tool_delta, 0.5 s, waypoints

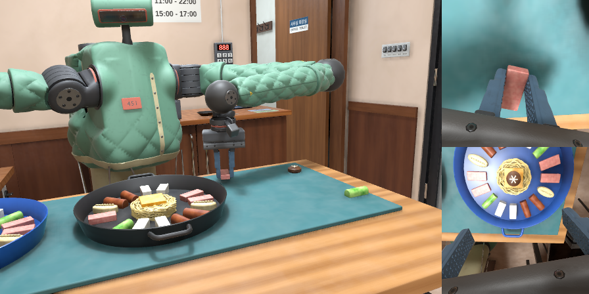R -521 22 607, 0 100 0, -81 0 -58, 110. L -2 276 919, 0 100 0, -100 0 -6, 25. Base. Camera 313, -1 22 98, 100 5 0

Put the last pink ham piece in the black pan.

R500500500500500500500 L530531447500500511499 B500500500
